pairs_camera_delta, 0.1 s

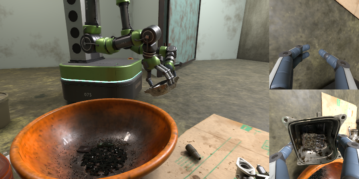R 127 -22 777, 44 90 7, 60 -23 -77, 99, tips 0 -57 146, 12 58 147, -12 60 147. L 245 -38 1059, 12 99 -10, -56 -1 -83, 24, tips 0 21 146, 12 -20 146, -12 -20 146. Camera 388, -1 -96 -29

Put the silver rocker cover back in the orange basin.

R: position x=-32 y=-20 z=-53 rotation rx=-5.4 ry=+5.5 rz=-2.4 grip=-15 thumb thumb_x=+0 thumb_y=+16 thumb_z=+1 index index_x=+0 index_y=-13 index_z=+1 middle middle_x=+0 middle_y=-16 middle_z=+1 | L: rotation rx=+0.1 ry=+0.0 rz=+0.0 thumb thumb_x=+0 thumb_y=+0 thumb_z=+0 index index_x=+0 index_y=+0 index_z=+0 middle middle_x=+0 middle_y=+0 middle_z=+0
